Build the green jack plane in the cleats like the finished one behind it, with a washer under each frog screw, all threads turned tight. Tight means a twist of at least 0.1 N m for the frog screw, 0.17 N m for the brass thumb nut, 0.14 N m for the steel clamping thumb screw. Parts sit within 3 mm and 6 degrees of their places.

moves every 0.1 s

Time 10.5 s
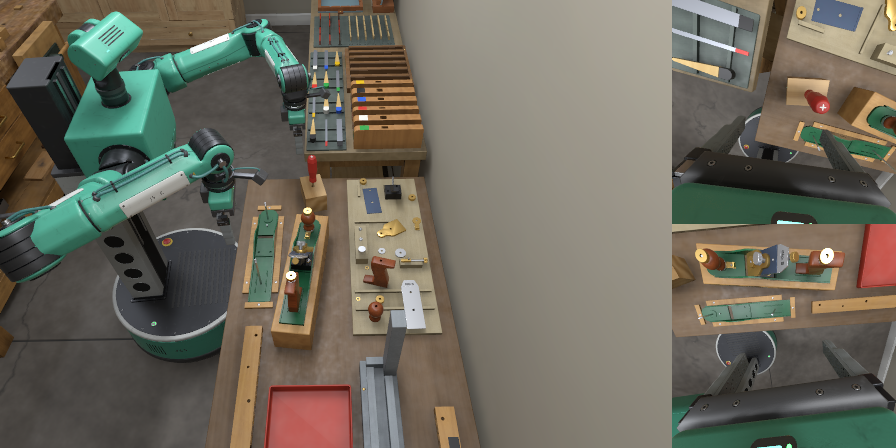C549 R442700426500600500512500401110e364657375 L474724532500600500512500401110e438682617

R499499501 L499499501
R499497501 L499498501
R499493501e501494500 L499493501e501495499
R498488501e501488500 L499487501e501489499
R498482501e501482500 L498482501e501483499
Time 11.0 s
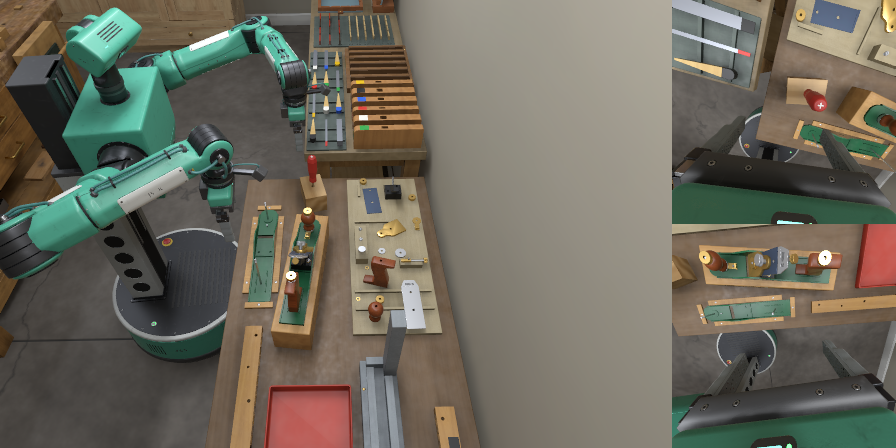C549 R442696426500600500512500401110e364655375 L474720532500600500512500401110e438679617

R498478501e502479501 L498479501e500481499
R499473501e501476502 L499474501e500478498
R499474501e501477502 L499474501e500479498
R499479501e502479501 L499478501e501481499
R499481501e502481500 L499481501e501482499
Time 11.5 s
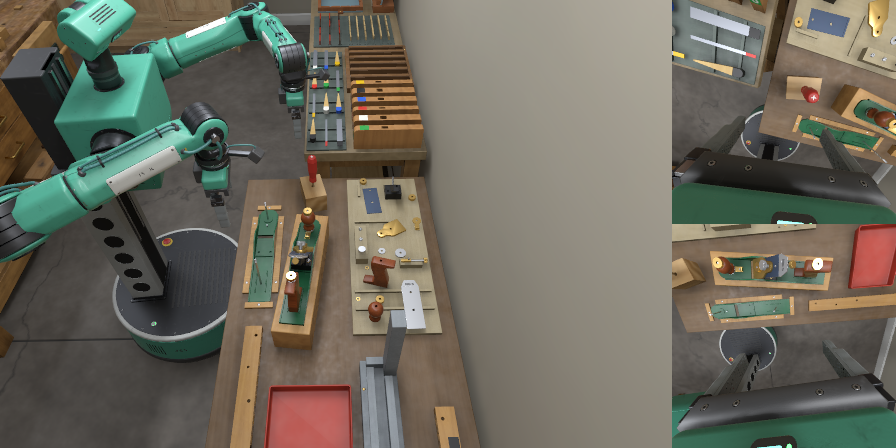C549 R442684426500600500512500401110e364643376 L474708532500600500512500401110e438668617

R499481501e502481500 L499481501e501482499
R498480501e501480500 L499480501e501481499
R498478501e501478500 L499478501e501480499
R498477501e502478500 L499478501e501479499
R499478501e502478500 L498478501e500479499
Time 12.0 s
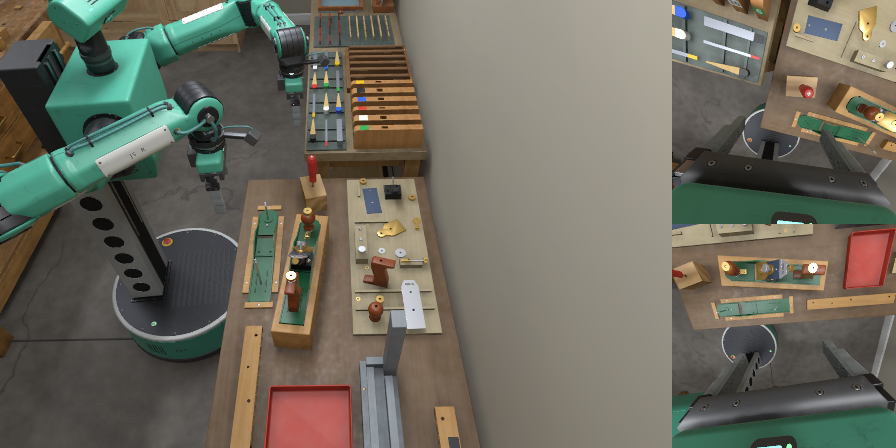C549 R441672426500600500512500401110e364632375 L474697532500600500512500401110e438657617

R499478501e502478501 L498478501e500480499
R499478501e501479501 L499479501e500481499
R498480501e502480500 L499481501e501482499
R498480501e502479500 L499480501e501481499
R499478501e502478500 L499477501e501479499
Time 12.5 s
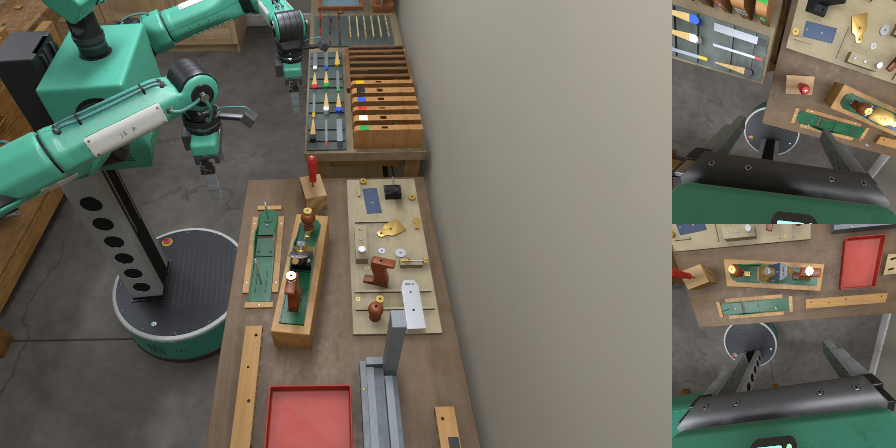C549 R442661426500600500512500401110e364621375 L474685532500600500512500401110e438646617

R499477501e502477501 L499477501e500479499
R498478501e502479501 L498479501e500480499
R498480501e502480500 L498481501e501482499
R499485501e502482499 L499484501e501483500
R499490501e502486499 L499489501e501488500
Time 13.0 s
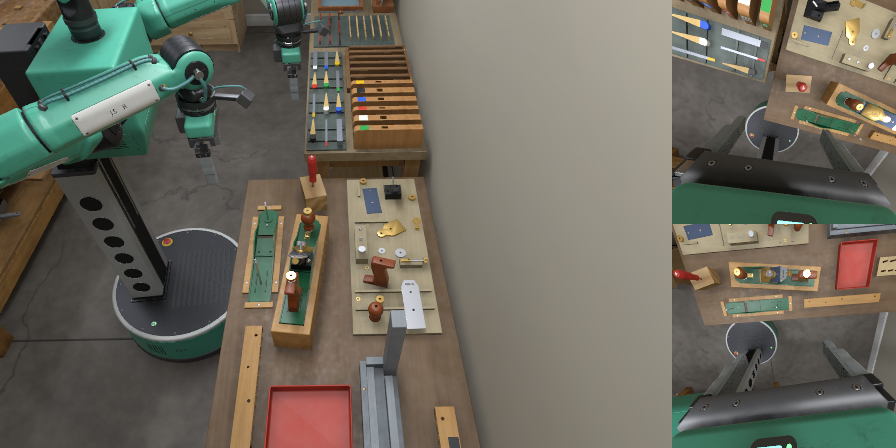C549 R442652426500600500512500401110e364610375 L474676532500600500512500401110e438635617

R498495501
hold
hold
hold
hold
B500500499
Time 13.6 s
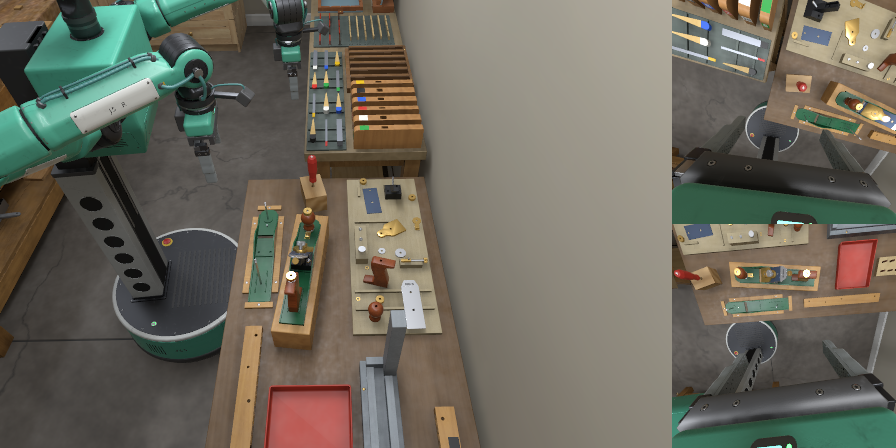C549 R442651426500600500512500401110e364609375 L474675532500600500512500401110e439634617

B503496493
B507490481
B512483467
B516477454
B519471444
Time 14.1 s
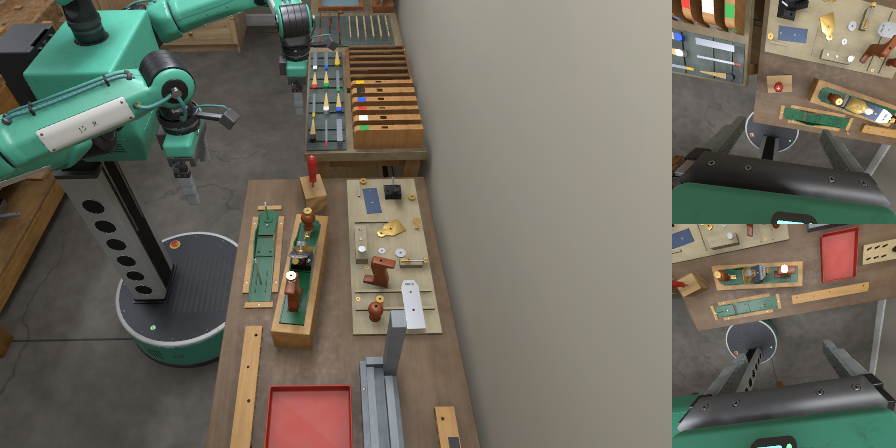C549 R436651407500600500501500400110e356609367 L481675509500600500501500400110e452634601

B522466435
B524464431
B525462426
B524462426
B524463428
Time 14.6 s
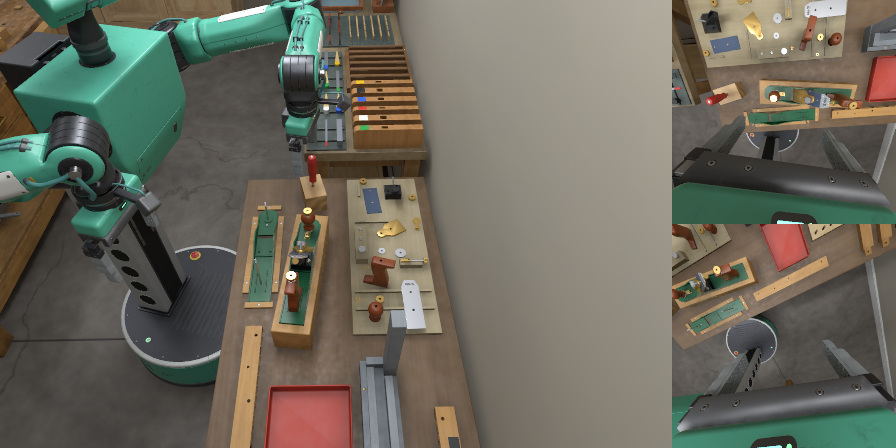C549 R416651365500600500474500403110e327609348 L486675451500600500474500403110e482634549

B522466434
B519471442
B516475451
B513482463
B508489477
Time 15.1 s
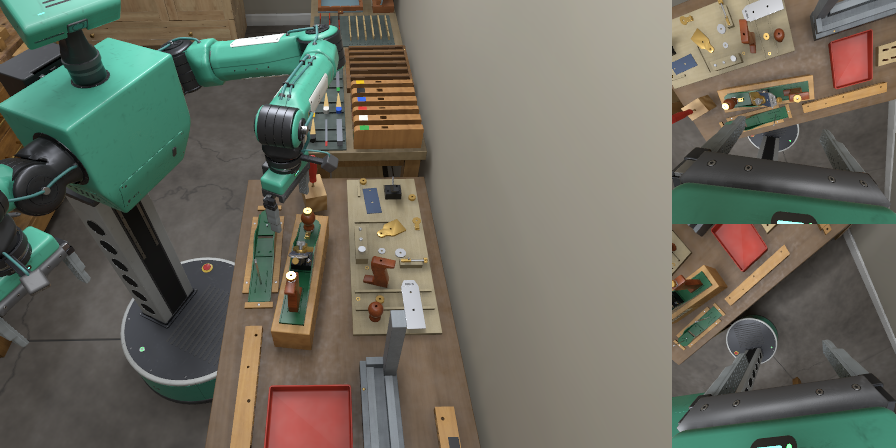C549 R395651339501600500457501410110e303609339 L479675411500600500457501410110e495634505

B503495490
hold
hold
hold
hold
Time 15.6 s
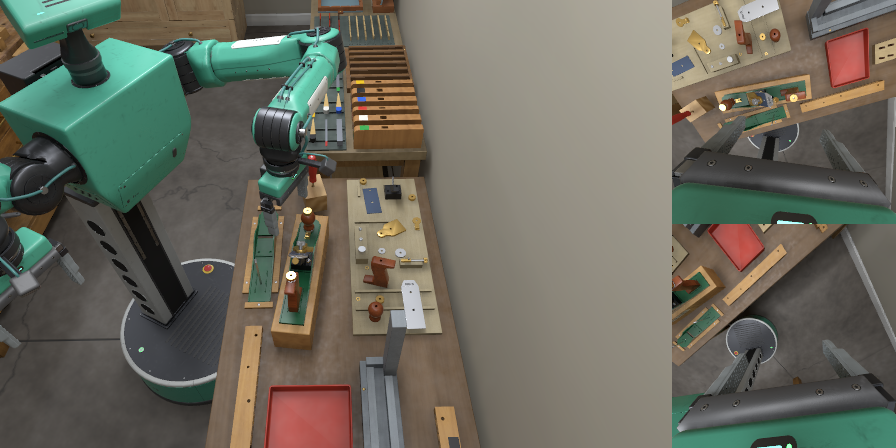C549 R394651339501600500456500410110e301609339 L479675410500600500456500410110e496634501

hold
hold
hold
hold
hold
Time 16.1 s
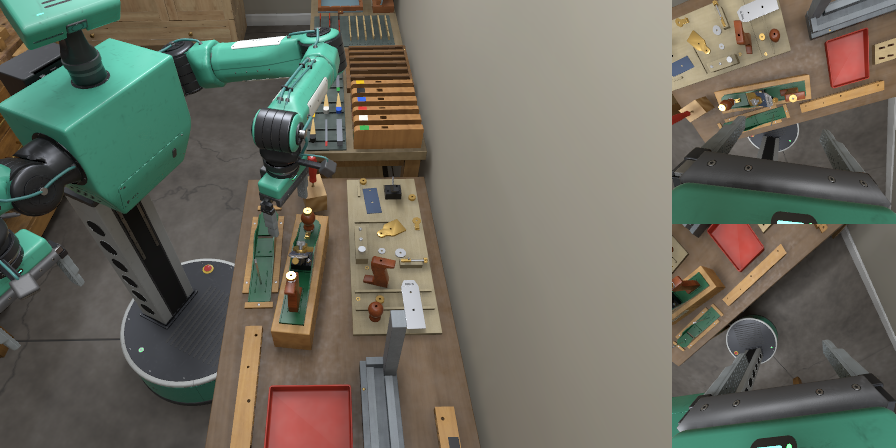C549 R394651339500600500456500410110e301609339 L479675410500600500456500410110e496634500

L501490502500500500460
L504485503500500500460
L516503508500498500460
L529529514500497500471
L536544517500496500500
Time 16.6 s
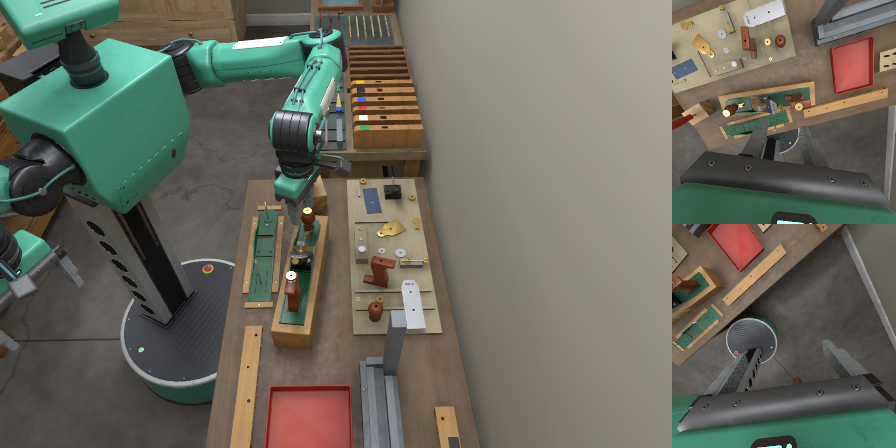C549 R393651339501600500456500410110e301609339 L488680414500600500459500409045e497636504

L538547518499496500500e508524518
L537546517499497500500
L535545516500497500500
L535545516500496499500
L537547517500496499500
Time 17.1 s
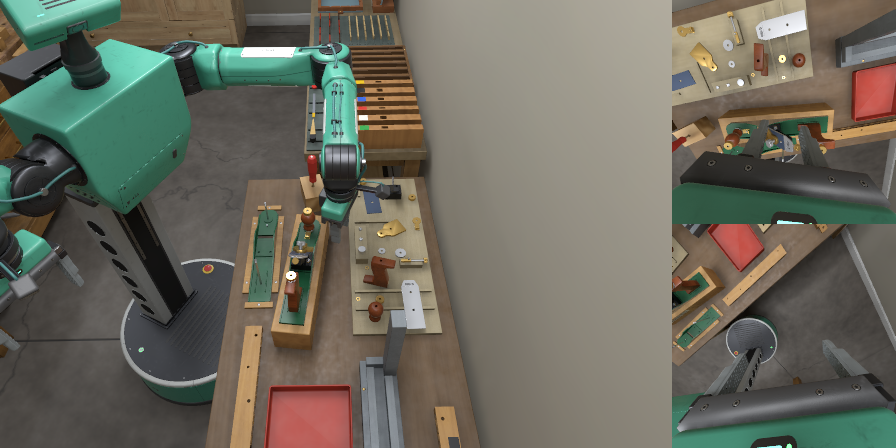C549 R394651339501600500456500410110e301609339 L508706422500600500465500406045e501650514

L537547517500496500500e502523511
L537546517500496500500e501520507
L536545517499497499500
L535545516499497499500
L533540515500497500500
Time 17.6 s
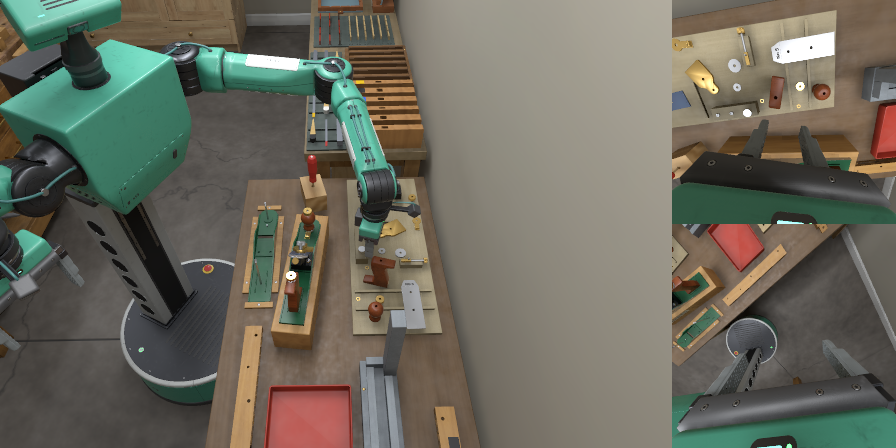C549 R394651339501600500456500410110e301609339 L528732430500600500471500404045e501663519

L527535512500497500500
L516526508
L505517504
L501508502
hold
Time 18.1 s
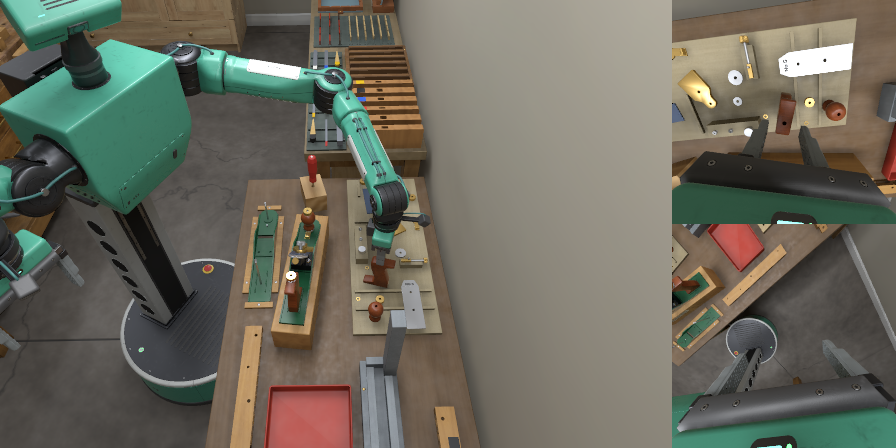C549 R394651339501600500456500410110e301609339 L535742433500600500473500404045e501670518

hold
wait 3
L498498502
hold
L499498502
hold
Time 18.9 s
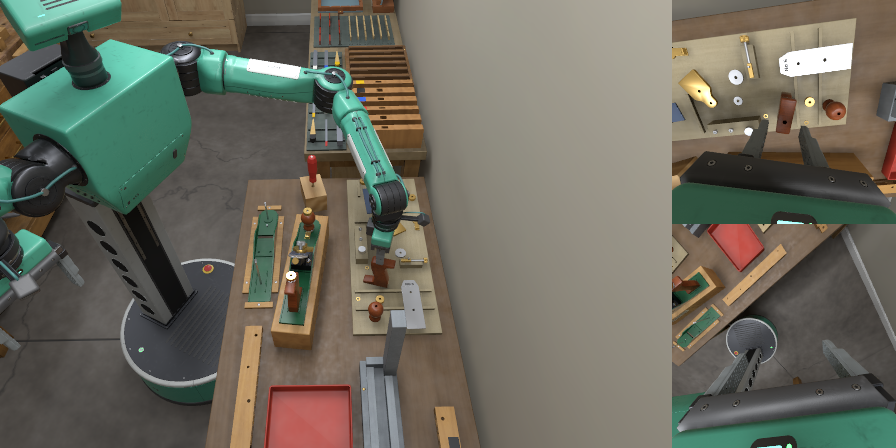C549 R394651339500600500456500410110e301609339 L534742433500600500473500404045e501670519

hold
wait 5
L500509501e499502495
L499518500
L499521500500499500500
L499521501
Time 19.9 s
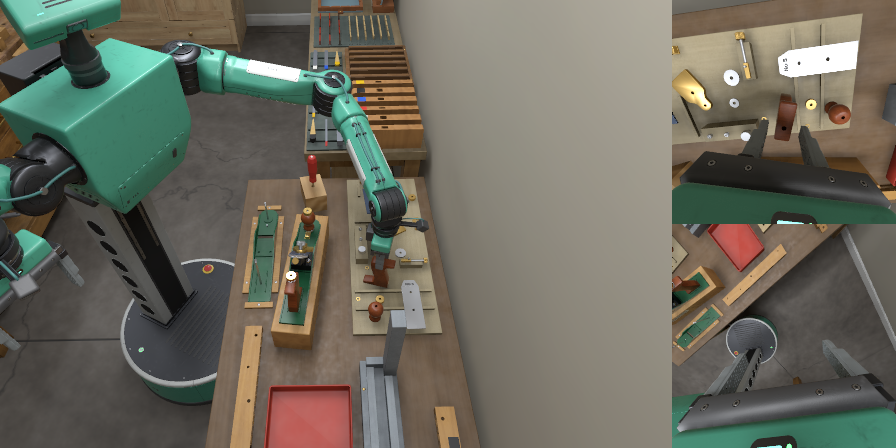C549 R394651339501600500456500410110e301609339 L534748433500600500474500404045e500672517

L500519501
L499517501
L499512501
L500507502
hold
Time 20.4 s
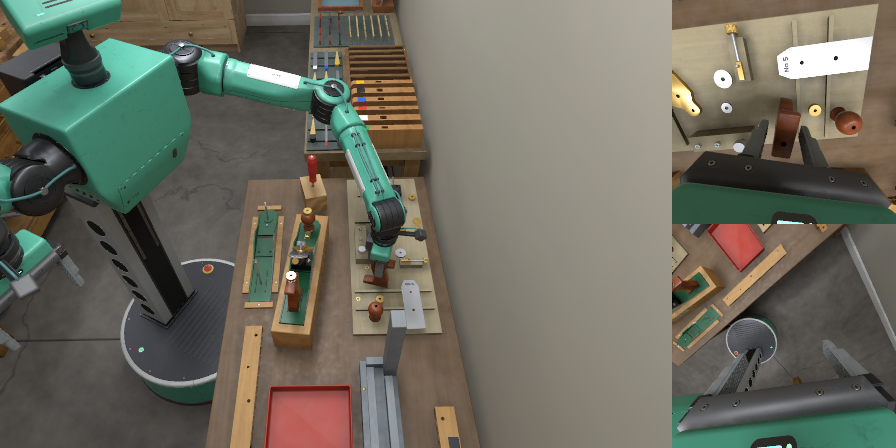C549 R394651339501600500456500410110e301609339 L534756433500600500474500403045e499677516

hold
L499499501
hold
L499499501500500500462
hold
hold
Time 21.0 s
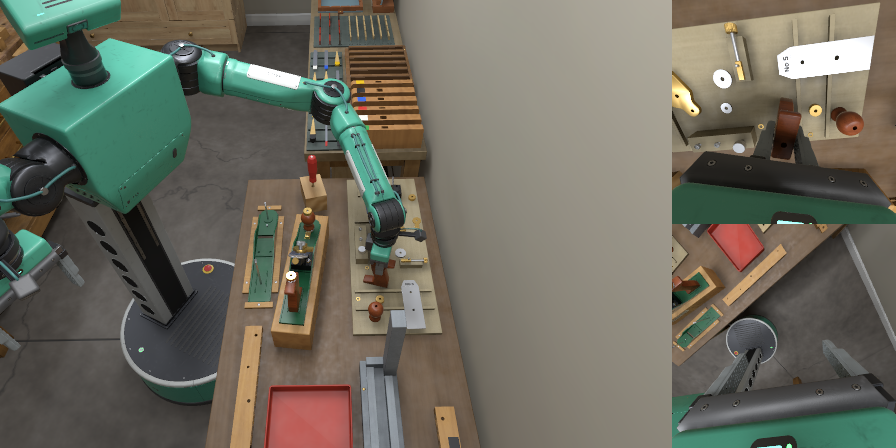C549 R394651339501600500456500410110e301609339 L534757433500600500474500403024e499677516

hold
L499497501
L499487501
L496474501499502499500
L484463502499508499500e505478510
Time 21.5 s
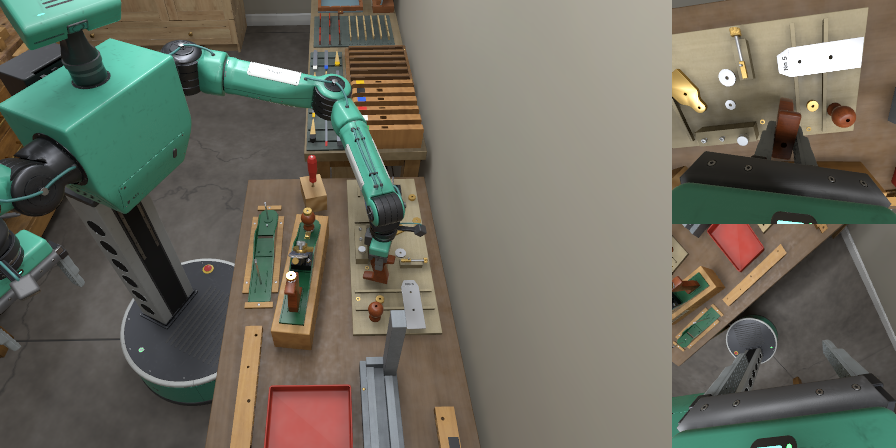C549 R394651339500600500456500410110e301609339 L533749433501600500471500404025e500674517

L471456502500514500500
L465453502500517501500
L463453501500518501500
L462453501500518500500
Re502498500 L462453501501518500500e501476504
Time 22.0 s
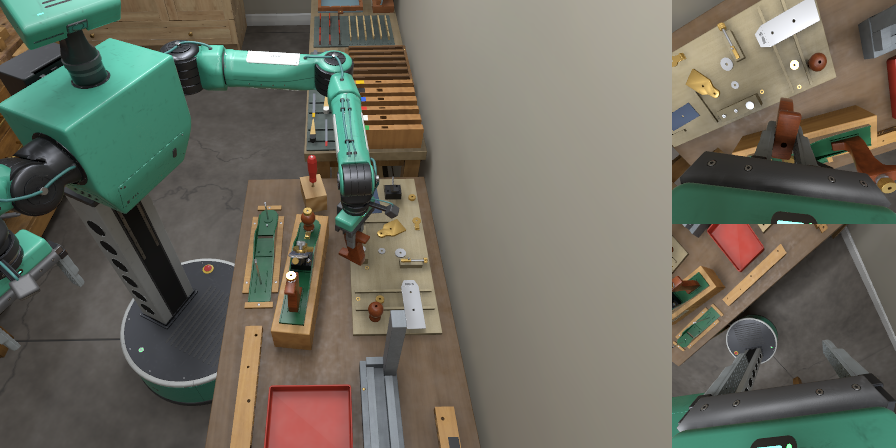C549 R394651339500600500456500410110e301609339 L514725433501600499443500418025e502662525

Re502498500 L462454501501518501500e500475502
L460456501500518501500e500479501
L456464501500520500500e499483499
Re502500500 L453474501500521500500e499487496
L447484501500522501500e500494493
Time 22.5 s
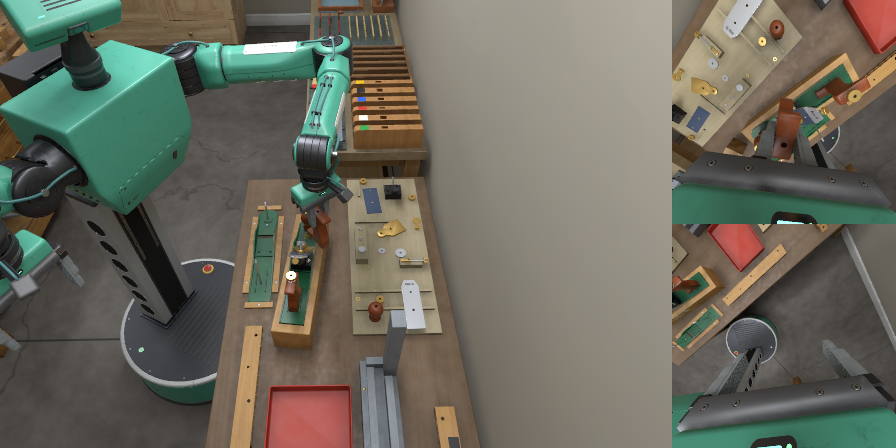C549 R394651339501600500456500410110e301610339 L490706433501600500417500444025e502651526

L444491501500523501500e500497489
L441500502500524500500e499499484
L442502501500524500500
L449510501500522501500
L458522501500519501500
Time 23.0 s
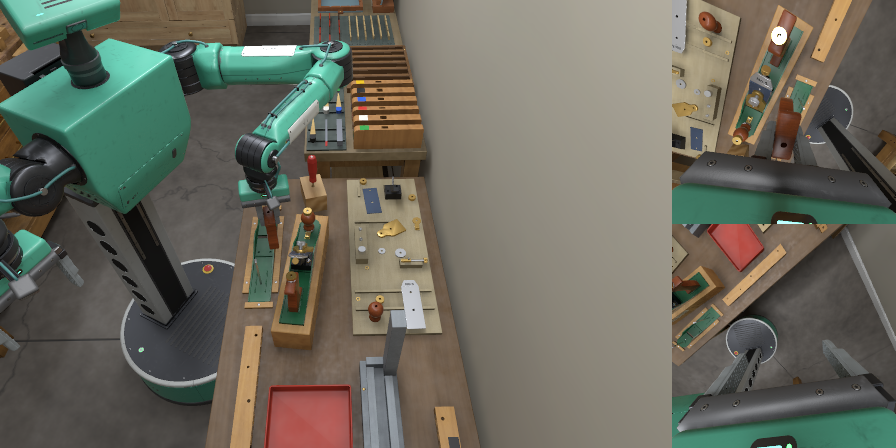C549 R394651339501600500456500410110e301609339 L461709433500600500401500484025e501651518

L470532502500515501500
L481534502500511500500
L491527501500506500500
L495518501
L498508501
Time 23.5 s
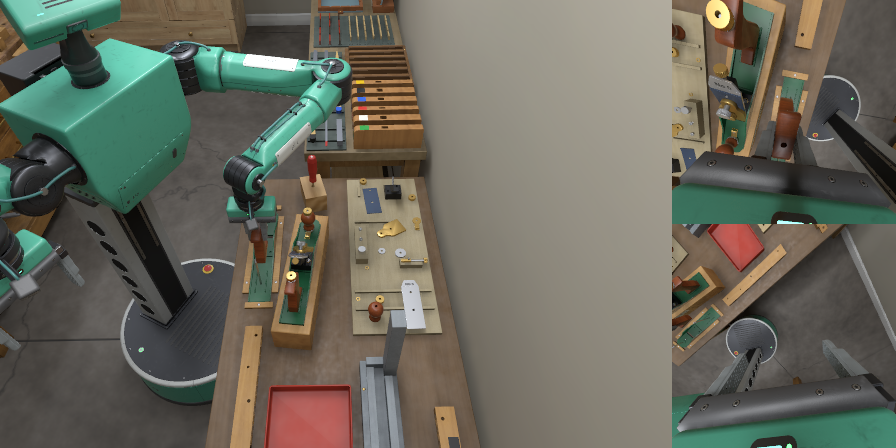C549 R394651339500600500456500410110e301609339 L454723433500600500400500498025e501660512

hold
hold
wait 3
L500499502500501500500
hold
hold
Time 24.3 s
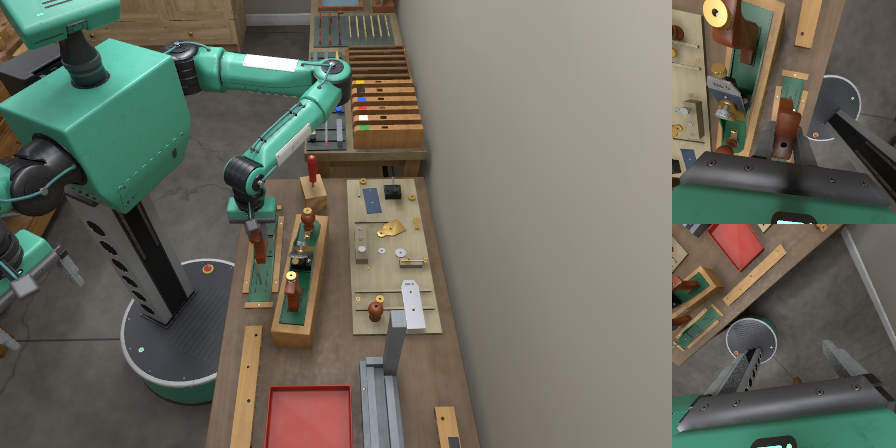C549 R394651339500600500456500410110e301609339 L454724433500600500400500499025e501660512

L490500502499500500500
L482502502e499500492
L485505502499499500500
L493507502
L497505502
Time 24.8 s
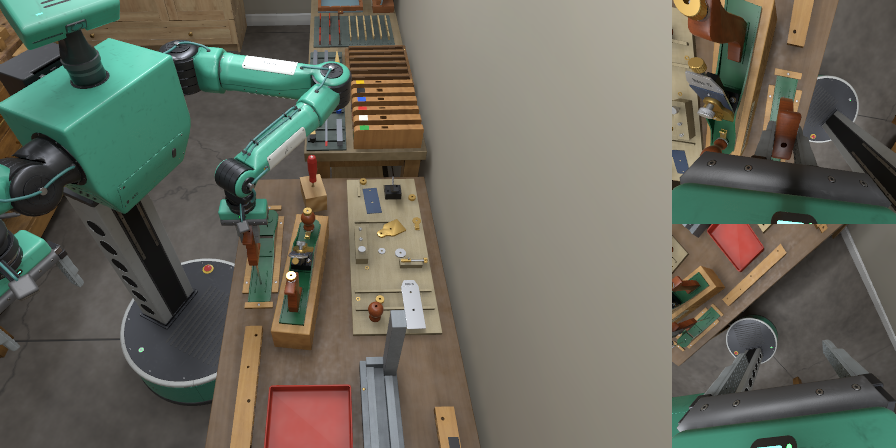C549 R394651339501600500456500410110e301609339 L448726433500600499400500498025e500661510

hold
hold
hold
L500500501
L500502501
L500504502
